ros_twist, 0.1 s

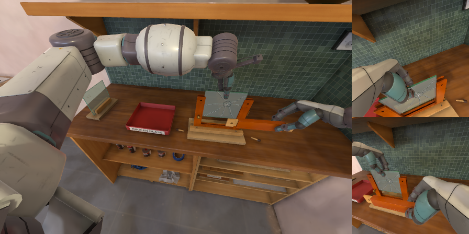R 589 -216 232, -14 55 -82, 97 24 0, 13, tips 21 42 153, 29 75 154, 6 75 154. L 675 4 270, 6 -26 -96, -97 -24 1, 0, tips 22 -49 153, 31 -69 154, 6 -69 152. Base. Head 22 43. Camera 113 31 605, 68 27 -69, 37 -93 0

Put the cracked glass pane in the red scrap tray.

right_twist: {linear: {x: 0.000, y: 0.000, z: 0.000}, angular: {x: 0.00, y: 0.00, z: 0.00}}
right_gripper: {position: 0.000}
right_thumb: {thumb_x: 0.000, thumb_y: 0.000, thumb_z: 0.000}
right_index: {index_x: 0.000, index_y: 0.000, index_z: 0.000}
right_middle: {middle_x: 0.000, middle_y: 0.000, middle_z: 0.000}
left_twist: {linear: {x: -0.001, y: -0.008, z: 0.164}, angular: {x: 0.00, y: 0.00, z: 0.00}}
left_gripper: {position: 0.000}
left_thumb: {thumb_x: 0.000, thumb_y: 0.000, thumb_z: 0.000}
left_index: {index_x: 0.000, index_y: 0.000, index_z: 0.000}
left_middle: {middle_x: 0.000, middle_y: 0.000, middle_z: 0.000}
cmd_vel: {linear: {x: 0.000, y: 0.000}, angular: {z: 0.00}}
head: {pan: 0.00, tilt: 0.00}
